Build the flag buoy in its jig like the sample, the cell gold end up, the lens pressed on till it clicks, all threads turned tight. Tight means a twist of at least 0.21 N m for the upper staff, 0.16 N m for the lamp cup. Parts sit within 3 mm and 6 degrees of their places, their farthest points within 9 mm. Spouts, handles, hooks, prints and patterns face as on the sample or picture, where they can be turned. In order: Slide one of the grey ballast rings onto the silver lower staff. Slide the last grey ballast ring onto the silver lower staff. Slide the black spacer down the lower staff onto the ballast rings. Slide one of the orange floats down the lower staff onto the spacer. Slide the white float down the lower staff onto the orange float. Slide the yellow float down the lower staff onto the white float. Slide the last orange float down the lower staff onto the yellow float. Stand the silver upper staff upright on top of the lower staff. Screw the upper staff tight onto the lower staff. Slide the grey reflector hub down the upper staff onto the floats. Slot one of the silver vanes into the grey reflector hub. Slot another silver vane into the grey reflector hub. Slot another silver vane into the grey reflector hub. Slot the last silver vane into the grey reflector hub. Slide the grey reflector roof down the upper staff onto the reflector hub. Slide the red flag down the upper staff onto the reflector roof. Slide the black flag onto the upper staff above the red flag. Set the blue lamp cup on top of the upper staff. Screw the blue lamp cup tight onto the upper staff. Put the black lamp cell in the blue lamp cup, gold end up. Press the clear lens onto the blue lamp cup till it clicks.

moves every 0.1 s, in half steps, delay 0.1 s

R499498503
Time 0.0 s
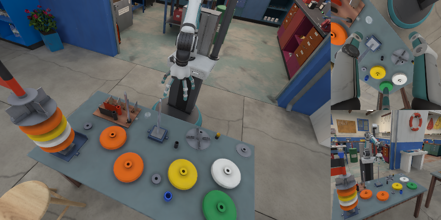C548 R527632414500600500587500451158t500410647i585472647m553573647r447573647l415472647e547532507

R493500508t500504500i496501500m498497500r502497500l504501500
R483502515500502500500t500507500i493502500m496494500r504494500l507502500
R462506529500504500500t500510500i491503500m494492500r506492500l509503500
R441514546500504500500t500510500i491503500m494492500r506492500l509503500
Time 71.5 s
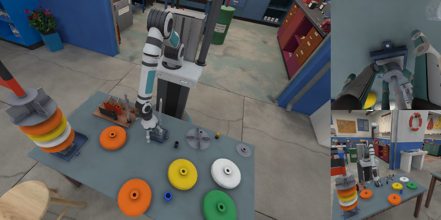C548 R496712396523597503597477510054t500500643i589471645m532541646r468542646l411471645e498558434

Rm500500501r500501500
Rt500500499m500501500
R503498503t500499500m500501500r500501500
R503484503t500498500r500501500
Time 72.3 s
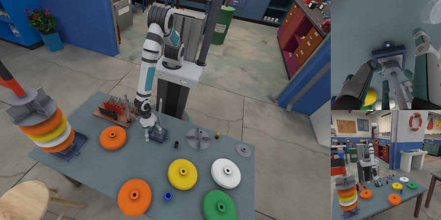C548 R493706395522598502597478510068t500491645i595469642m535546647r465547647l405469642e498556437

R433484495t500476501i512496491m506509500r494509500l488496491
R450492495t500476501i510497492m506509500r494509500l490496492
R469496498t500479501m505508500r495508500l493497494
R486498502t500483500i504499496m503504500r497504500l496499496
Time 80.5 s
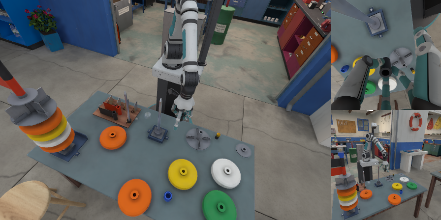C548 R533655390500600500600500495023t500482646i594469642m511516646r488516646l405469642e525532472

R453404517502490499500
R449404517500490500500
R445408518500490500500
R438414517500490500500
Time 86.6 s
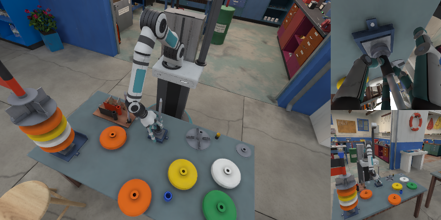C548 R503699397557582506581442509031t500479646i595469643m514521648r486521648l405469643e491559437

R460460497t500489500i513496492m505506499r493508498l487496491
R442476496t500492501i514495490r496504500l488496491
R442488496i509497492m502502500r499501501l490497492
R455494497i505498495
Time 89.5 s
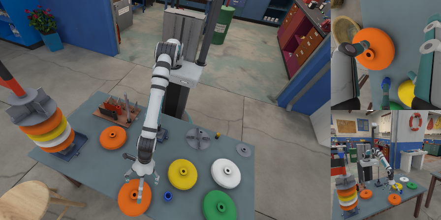C548 R487699313489597476595517528124t500430647i613463629m541556647r459557647l387463629e508585414

R497502462492498512500
R498500479
R499498492497500503500
R499500498
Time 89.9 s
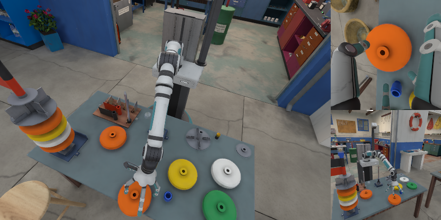C548 R487700303481594471592527528124t500430647i613463629m541557647r459557647l387463629e511593411

hold
hold
hold
R499506503
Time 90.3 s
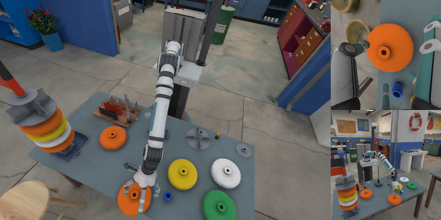C548 R487701302480593470592528527124t500430647i613463629m541557647r459557647l387463629e511594410

R499518503
R499530503499500498500
R498534501
R499534503
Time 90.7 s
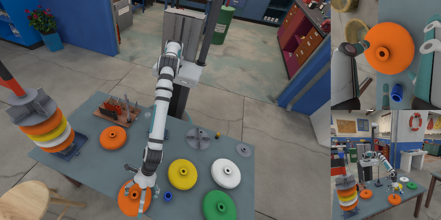C548 R487705302481593470592528527124t500430647i613463629m541557647r459557647l387463629e511597410

R499530503
R499528503
R499526503
R499520503
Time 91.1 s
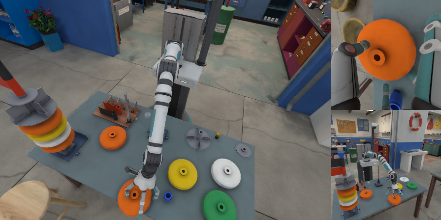C548 R487712302481594470592528527124t500430647i613463629m541557647r459557647l387463629e511602409

R501510502t500502500m500499500
R501504502t500506500m498497500r502497500
R499502503t500509500m496494500r504494500
R499500503t500510500m494492500r506492500
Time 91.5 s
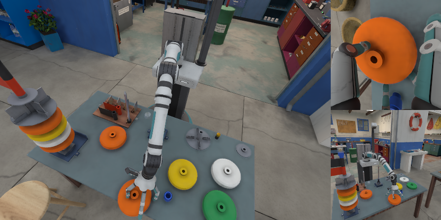C548 R487715302481593470592528527116t500436647i613463629m539554647r461554647l387463629e511605408

Rm493491500r506491500
Rt500495500m500500499r499501500
Rt500498500i497501502m499499500r500499500l502501502
Rt500503500i494502505m499498500r502498500l506502505
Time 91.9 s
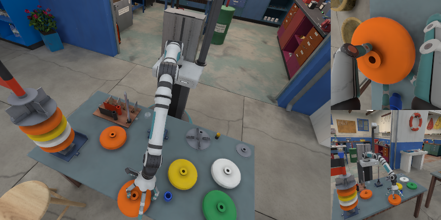C548 R487715302481593470592528527110t500436647i612463630m537551647r463551647l388463629e511605408

Rt500507499i494502505m496494500r504494499l506502505
R499494503i494502505r504494499l506502505
R499484503t500506499i494502505m495494499r504494499l506502505
R500468506t500507500i494502505l506502505
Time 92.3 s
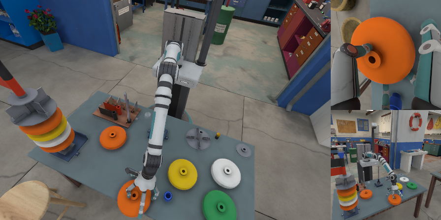C548 R487715302481594470592528527106t500438647i606466635m536549647r464549647l394466635e511605408

R503446523500504500500i494502504l506502504
R508426540500510500500i494502504r504495500l506502504
R511414554498512501500i494502504l507502504
R513412562500514500500i493502504l507502504
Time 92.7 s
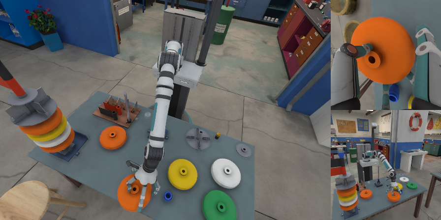C548 R488703308479593471593528523106t500438647i598468640m535549646r464549646l401468640e512592411

R514410566502516499500l506502503
R514410566502516499500m497494500l505502503
R514412566500516500500i497501501l504501502
R512412566501514502500
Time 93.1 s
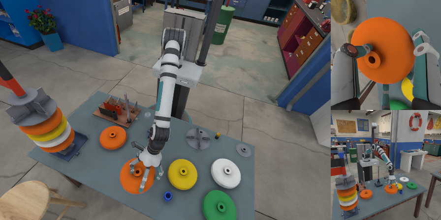C548 R491685321477593473595528513106t500438647i592470644m535549646r465549647l409470644e514571421

R512412566503516501500i497501501m496494500r503494500
R514410566502516499500
R514412566502516499500
R514412566500516500500
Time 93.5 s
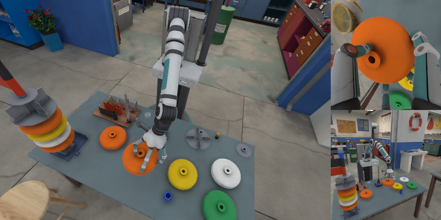C548 R494666335474593476596528502105t500438647i589471645m535548646r465549647l410471645e517554434

R514412566500516500500
R514410566502514499500
R514410566502514499500
R516412565503516501500
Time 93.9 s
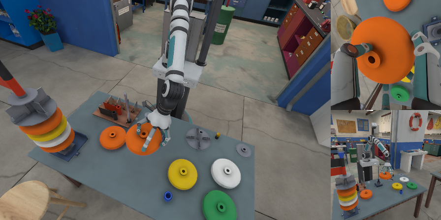C548 R497648349471593479596528491105t500438647i589471645m535548646r464548647l410471645e520542450

R517412567503516501500
R518414569502516499500
R522420573500516500500
R526430578500516500500
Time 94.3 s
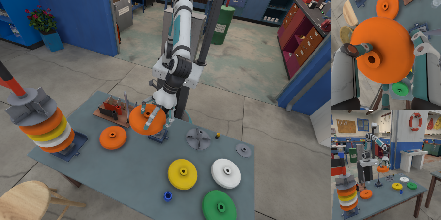C548 R501631363469593482594528480105t500438647i589471645m535548646r464548647l410471645e522534466

R531450587502518499500
R536470593502518499500
R536488591502516499500
R534498581502514499500
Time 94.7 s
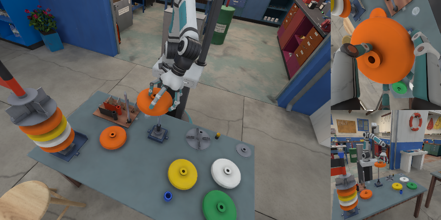C548 R508622381467593486591528469105t500438647i589471645m535548646r464548647l410471645e523530484

R525504561502512499500
R518504543503508501500
R511502526
R506500515500502500500
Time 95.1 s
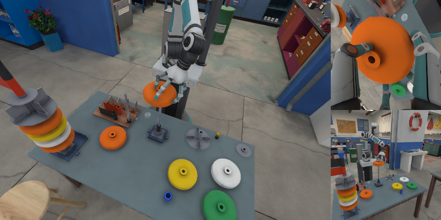C548 R513623393466593489588528463105t500438647i589471645m535548646r464548647l410471645e523529495

hold
R500500504
hold
hold
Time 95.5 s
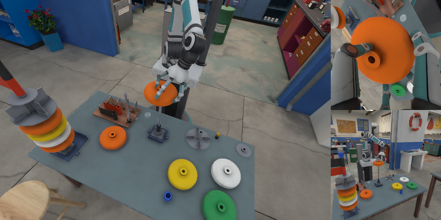C548 R513623394466593489588528462105t500438647i589471645m535548646r464548647l410471645e523529496

hold
R500506500
R503516501499500498500
R503522501
R501522502
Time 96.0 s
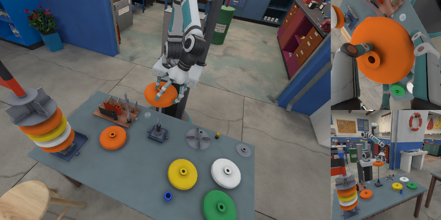C548 R514626394466594489588527462105t500438647i589471645m535548646r464548647l410471645e523529495

R499522503
R499522503
R499524503
R498532501
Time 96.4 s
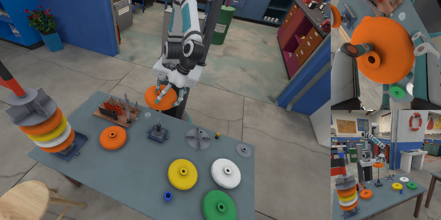C548 R514631394466594489588527462105t500438647i589471645m535548646r464548647l410471645e523529493

R498552501
R498572501
R498584501
R499588503
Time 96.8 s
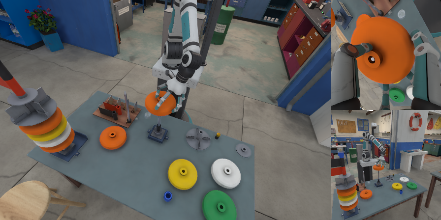C548 R514646394466594489588527462105t500438647i589471645m535548646r464548647l410471645e524530485

R499588503
R498588501
R498588501
R499590503
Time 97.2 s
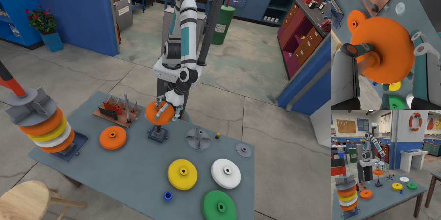C548 R514663394466594489588527462105t500438647i589471645m535548646r465548647l410471645e525532474

R499588503
R499582503
R499566503
R498548501
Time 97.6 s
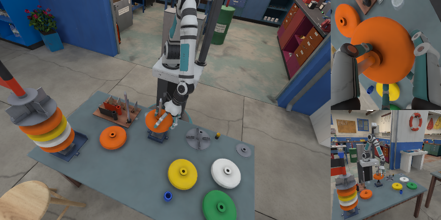C548 R514682394466594489588527462105t500438647i589471645m535548647r464548647l410471645e527537459

R498528501
R499514503
R499504503
hold
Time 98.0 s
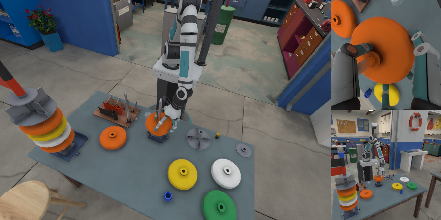C548 R514687394466594489588527462105t500438647i589471645m535548647r465549647l410471645e528541452

R498498501
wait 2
Rt500503500m498497500r501497500
Rt500499500m500499500r500499500
Rm500501500r500501500
R499496503m500501500r499501500
R499486503t500499500m501501500r499501500
R499470503r499501500
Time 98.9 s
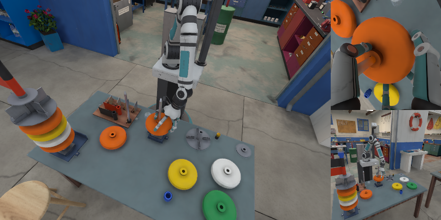C548 R514687394466594489588527462109t500437647i589471645m536550647r464550647l410471645e528541452

R499450503t500496501m502502500r498503500
R507440506499500498500t500497500r498502500
R529450518t500498500i504499498m502503500r498503500l496499498
R553466530t500496500i514496492m503505500r497504500l487496492
